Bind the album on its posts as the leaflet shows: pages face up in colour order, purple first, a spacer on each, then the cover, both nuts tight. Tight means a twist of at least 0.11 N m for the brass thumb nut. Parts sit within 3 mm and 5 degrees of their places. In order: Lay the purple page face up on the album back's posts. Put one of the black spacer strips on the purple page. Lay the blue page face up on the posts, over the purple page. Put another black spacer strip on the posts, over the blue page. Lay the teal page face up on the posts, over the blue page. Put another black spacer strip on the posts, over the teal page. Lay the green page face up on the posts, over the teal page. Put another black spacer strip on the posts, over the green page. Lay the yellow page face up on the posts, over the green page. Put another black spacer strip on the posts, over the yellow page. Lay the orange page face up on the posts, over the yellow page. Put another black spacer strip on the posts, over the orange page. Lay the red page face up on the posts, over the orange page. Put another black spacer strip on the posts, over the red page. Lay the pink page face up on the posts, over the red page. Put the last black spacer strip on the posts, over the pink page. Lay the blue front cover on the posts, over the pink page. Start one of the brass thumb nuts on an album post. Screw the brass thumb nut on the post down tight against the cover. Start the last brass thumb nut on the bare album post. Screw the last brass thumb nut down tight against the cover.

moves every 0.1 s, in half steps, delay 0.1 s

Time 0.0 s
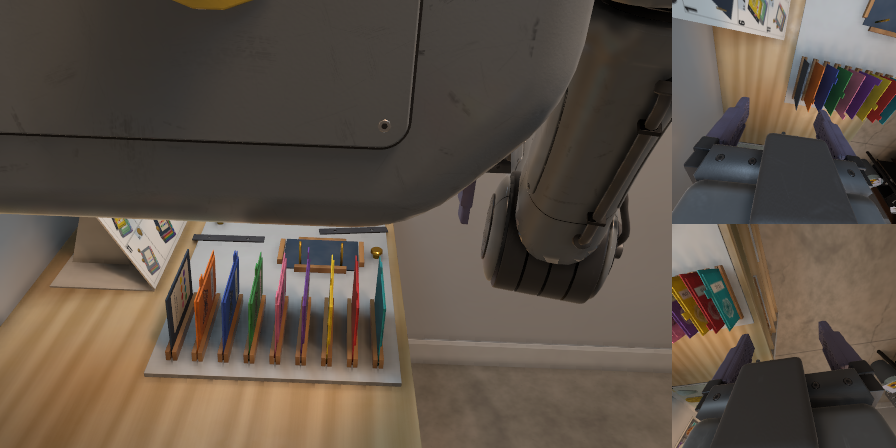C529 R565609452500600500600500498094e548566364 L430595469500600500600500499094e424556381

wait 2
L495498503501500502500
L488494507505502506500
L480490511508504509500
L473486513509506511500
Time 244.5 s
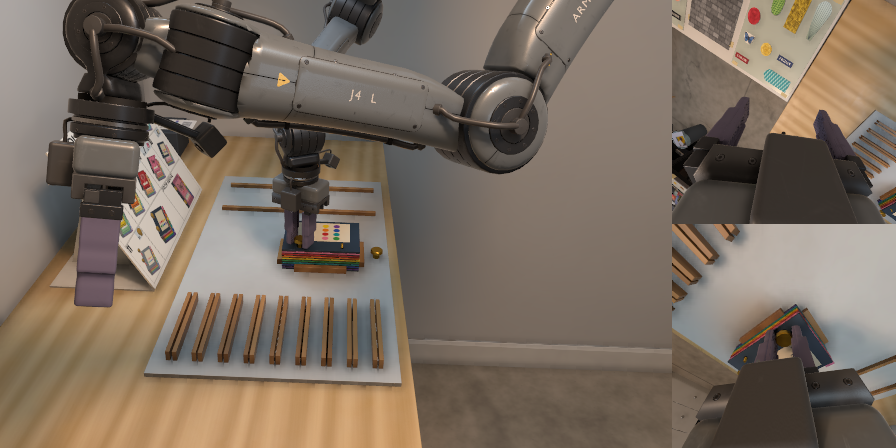C529 R491656512500600500416500555024e516565584 L452585367490593465470531590094e542555404

R499502498498616499500
R499502498500616500500
R499502498500616500500
R499502498500614500500e560504475
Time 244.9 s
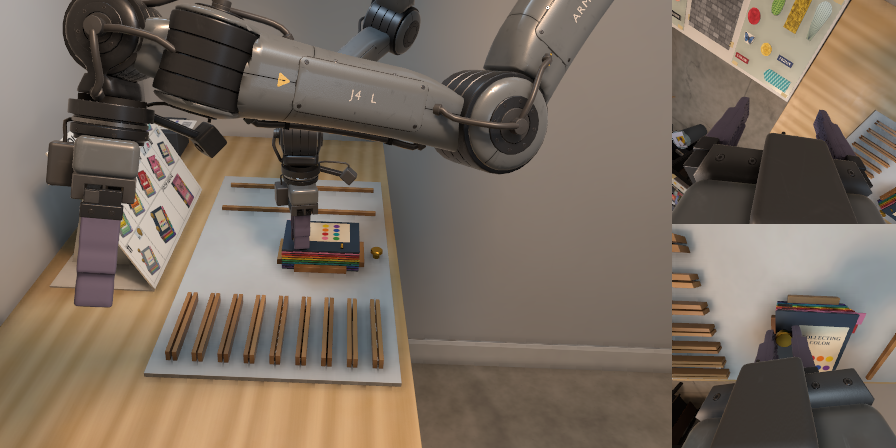C529 R490656512500600500501500600024e539568578 L452585367490593464470531590094e542555404

R499502498500614500500
R500502500500616500500
R500502500500616500500
R500502500500612500500
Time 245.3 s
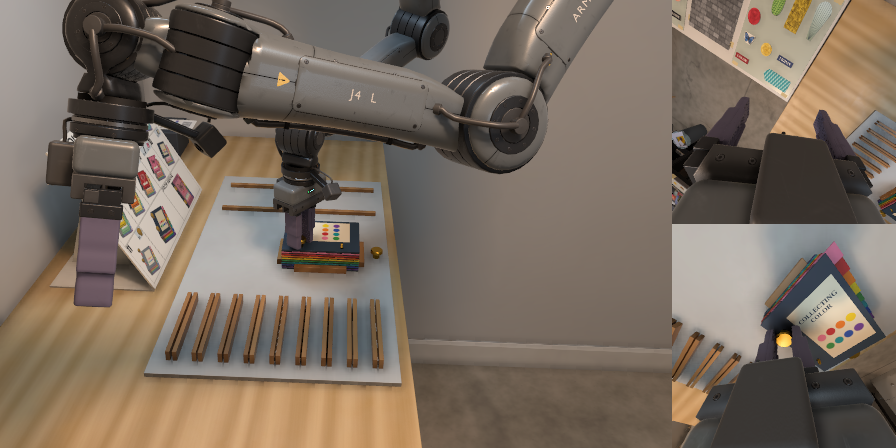C529 R490656512500600500578500563024e550568571 L452585367490593464470531590094e542555404

R500502500500588500500e527502473
R501502498500558500500
R501502498500538500500
R501502498500528500500
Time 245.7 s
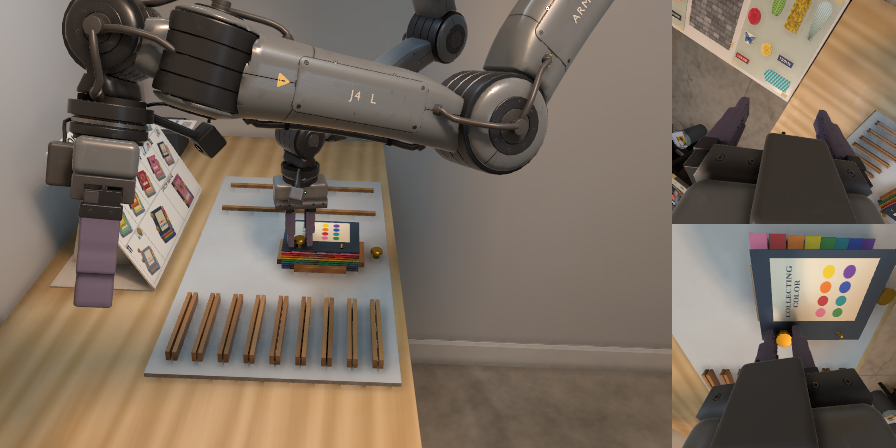C529 R490656512500600500599500512024e554569567 L452585367490593464470531590094e542555404

R501502498500516500500
hold
hold
R501502498500506500500 L500500500
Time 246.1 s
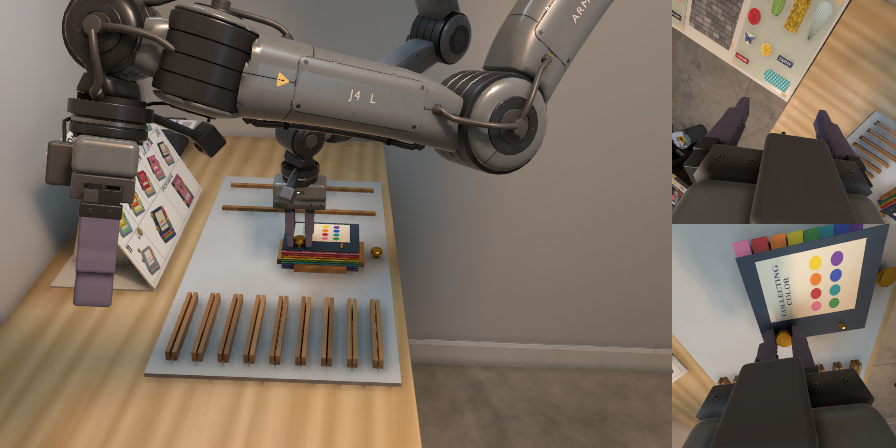C529 R490656512500600500600500499024e555569566 L452585367489593464470531590094e542555404

R501502498500514500500
R501502498500524500500
R501502498500532500500
R501502498499534502500
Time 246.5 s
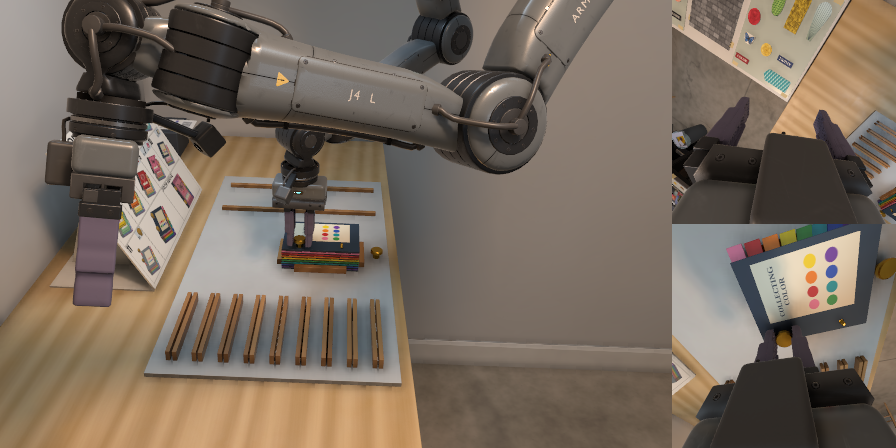C529 R490657512501600500599499486024e557569563 L452584367490593464470531590094e542555404

R501502498499528502500
R501500498500516500500
hold
hold
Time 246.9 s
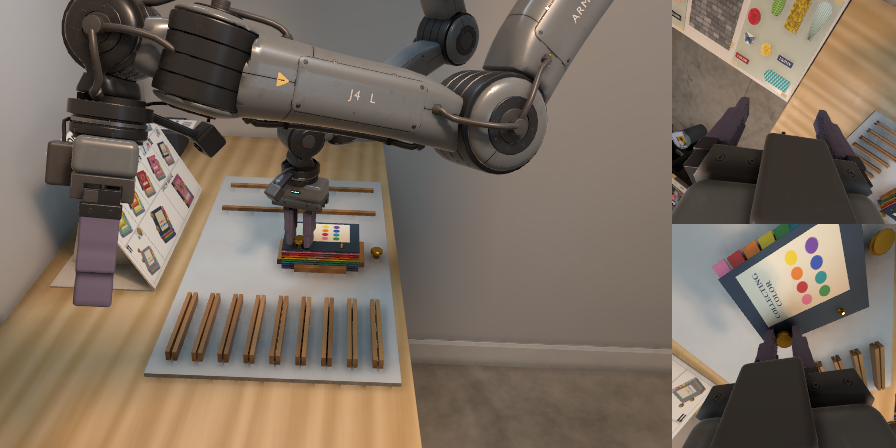C529 R490657513500600500595500470024e558569562 L452584367490593464470531590094e542555404

hold
hold
R500502494
hold
hold
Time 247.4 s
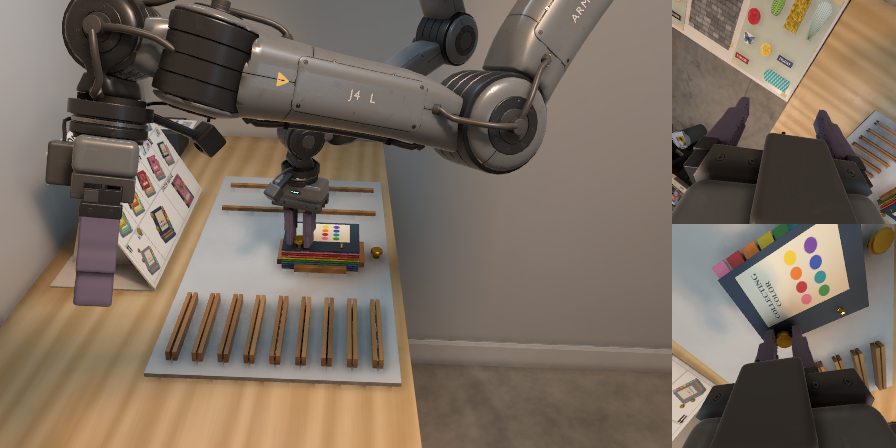C529 R490657512500600501595500469024e558569562 L452585368489593464470531590094e542555404

R500502494
hold
R501500498500500500500
hold
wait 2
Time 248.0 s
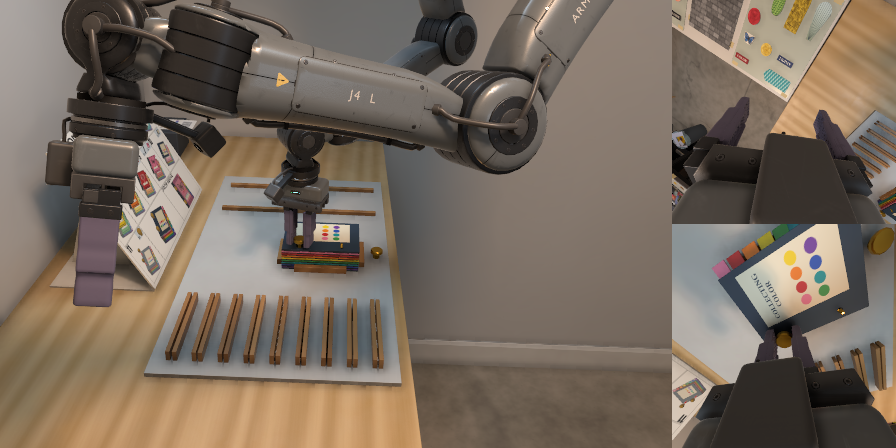C529 R490657512500600501595500470024e558569562 L452585367490593464470531590094e542555404

R500500500 L500498500
hold
hold
hold
R501500498500500500511
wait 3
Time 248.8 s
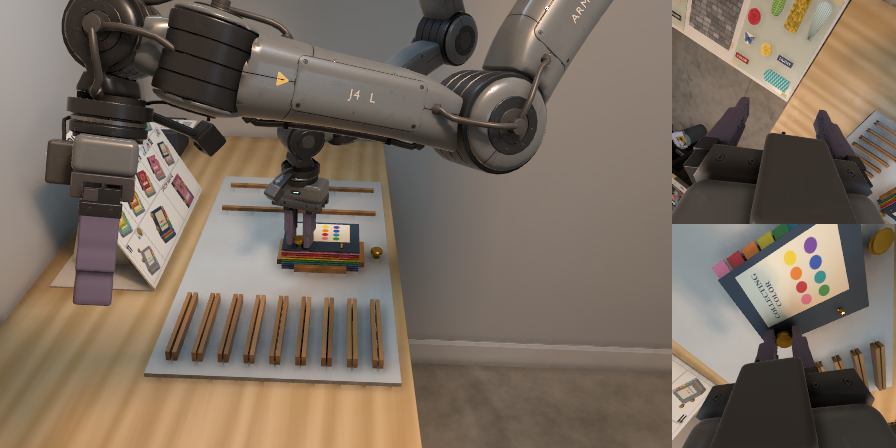C529 R490657512500600501595500470024e558569562 L452584368489593464470531590094e542555404

hold
hold
R499500502
R500496500500498500500
R499492496498496499500
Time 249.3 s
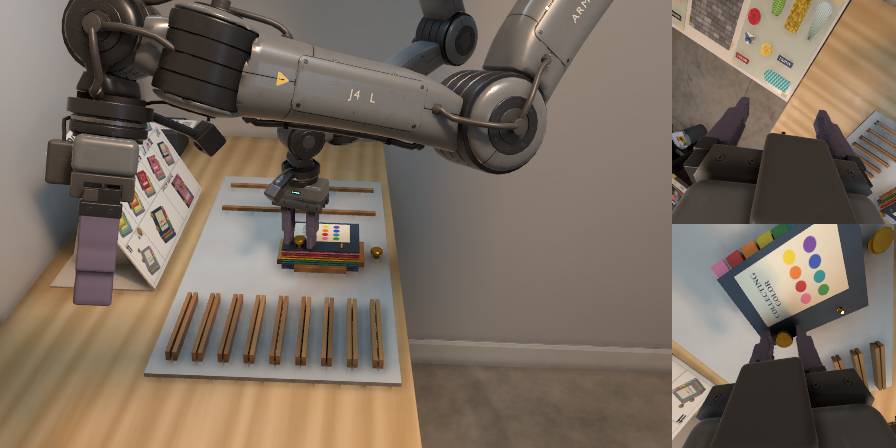C529 R491657512500600501595500470035e558569562 L452584367490593464470531590094e542555404

R501482496498480499500
R506472500500458500500
R513470504500434500500
R521476506500412500500
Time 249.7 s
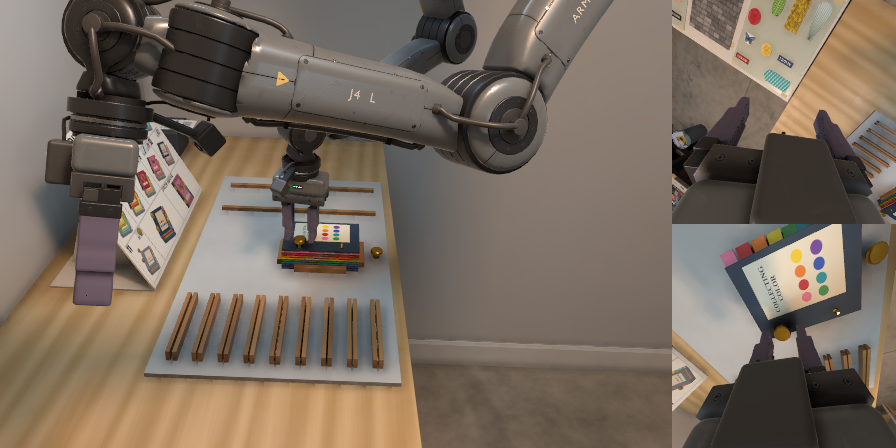C529 R491652512500600500600500492035e557568568 L452584367490593464470531590094e542555404

R527482506500402500500
R529486507500398500500
R531490507500398500500
R531492507500398500500e476488545
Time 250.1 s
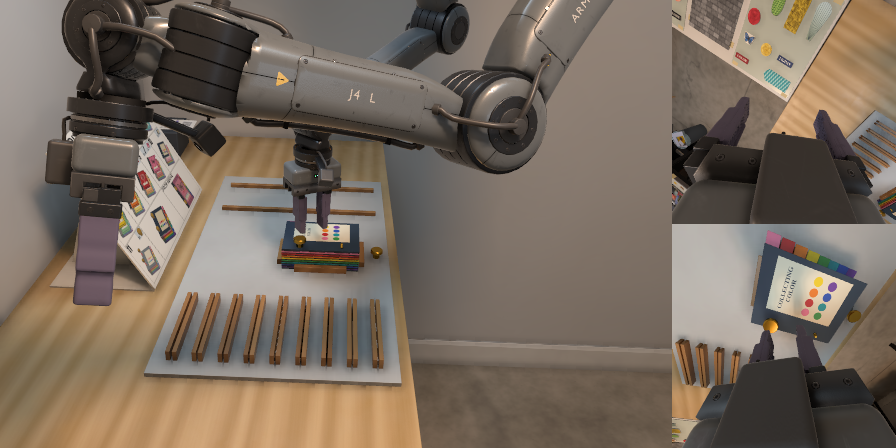C529 R497648513500600500578500563035e554565579 L452584367490593464470531590094e542555404

R531494507501398498500e468490543
R531496507501398498500e463492539
R532498506498398499500e455490538
R532500506498398499500e445488537
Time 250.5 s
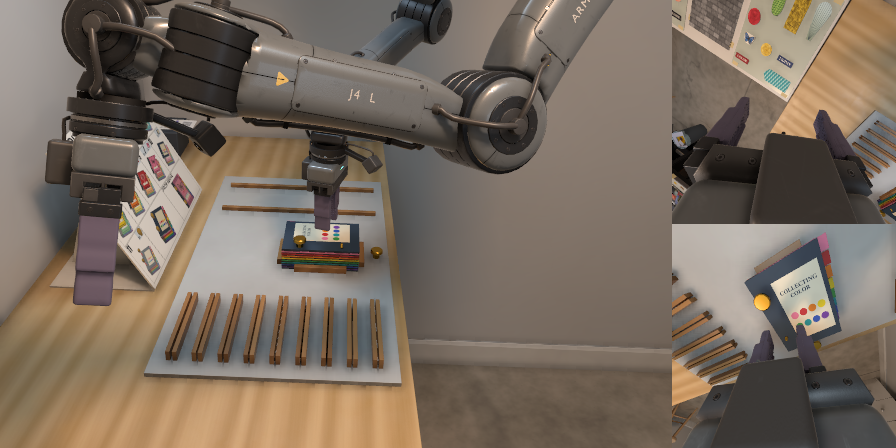C529 R503647515499600501520499598035e548563587 L452584367490593464470531590094e542555404

R531500507501398498500e436488533
R534500506501398498500e427488528
R534500506500400500500
R533500508500400500500
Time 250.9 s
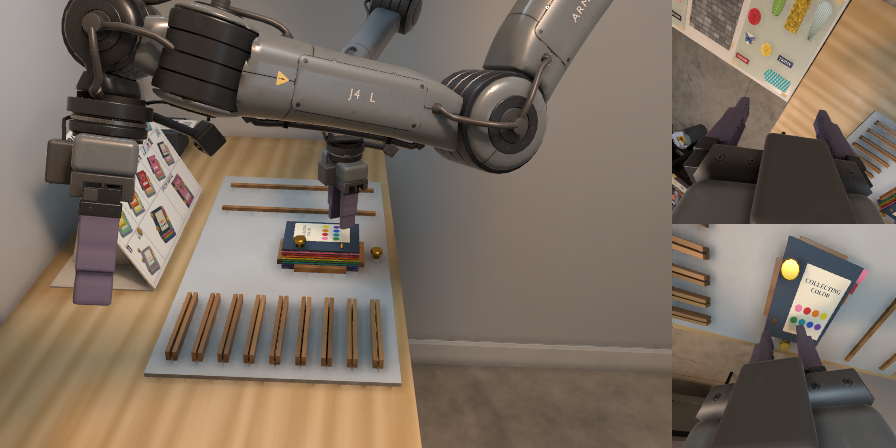C529 R512646516499600500437499578035e528559597 L452584367490593464470531590094e542555404

R533502508501398498500 L500500500
R534502506501398498500
R534502506501398498500
R533504508500398500500
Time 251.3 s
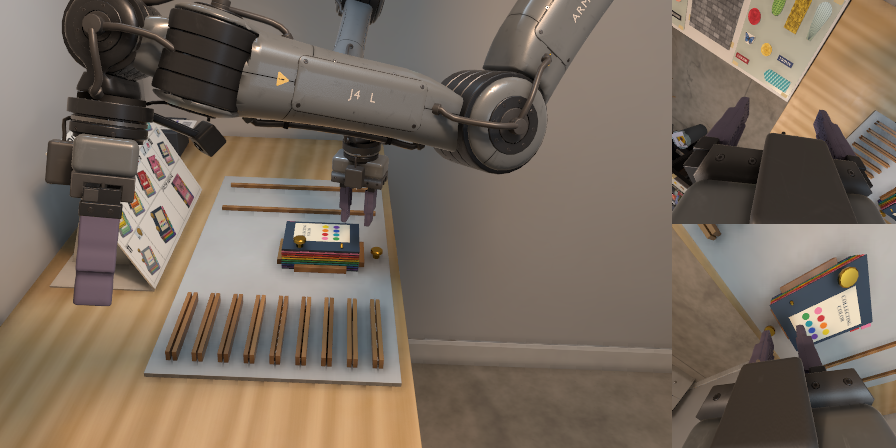C529 R518647518499600500402499520035e515557598 L452584367490593464470531590094e542555404

R531508507498398499500
R531512507501398498500
R531520507501398498500
R532528506500398500500
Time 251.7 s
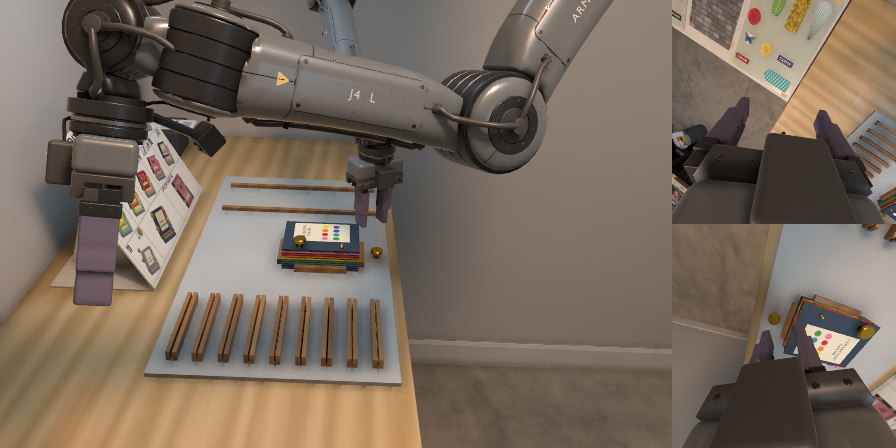C529 R526649520500600500422500437035e497554592 L452584367490593464470531590094e542555404

R525536508500412500500
R519540506500430500500
R511536504500452500500
R504524501500478500500
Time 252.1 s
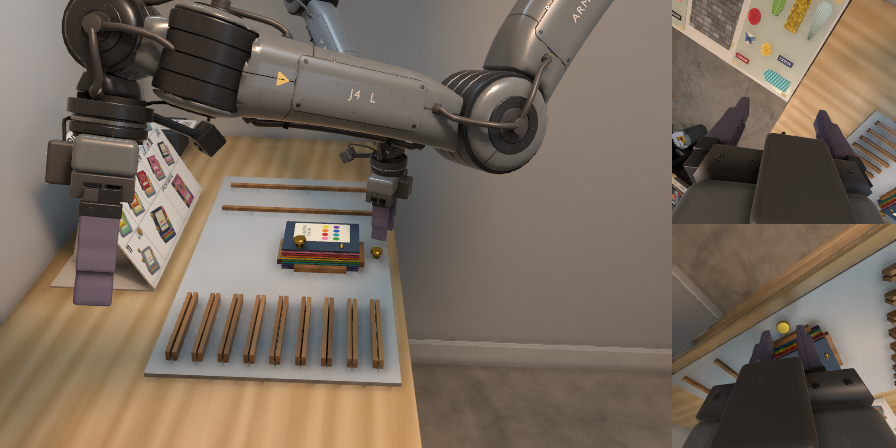C529 R531657521499600500473500404035e490555584 L452584367490593464470531590094e542555404

R502512499501492498500
hold
hold
hold
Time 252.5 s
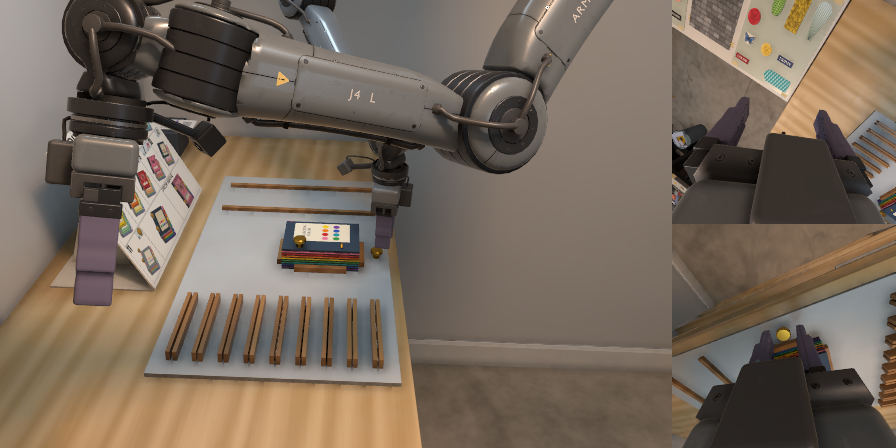C529 R531659521500600500479500402035e490555583 L452584367490593464470531590094e542555404

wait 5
R499500502
R501500504
hold
R500500500
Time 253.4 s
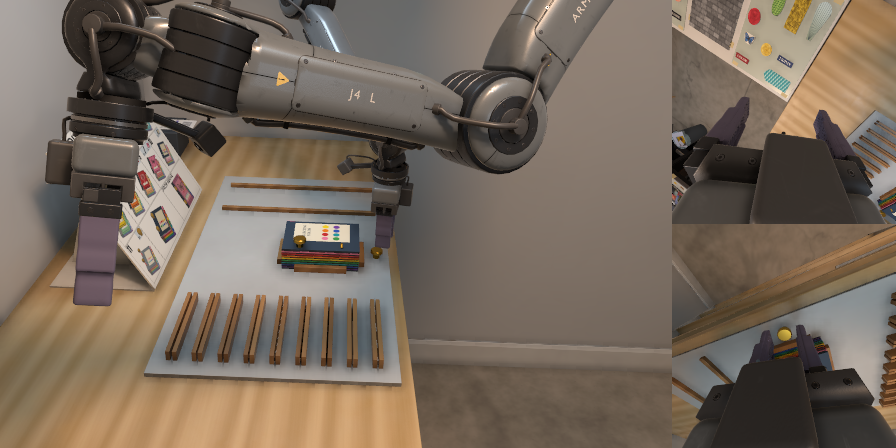C529 R531659522500600500479500402035e490555583 L452584367490593464470531590094e542555404

hold
hold
R495506503
R488514505
R486524506e490500491
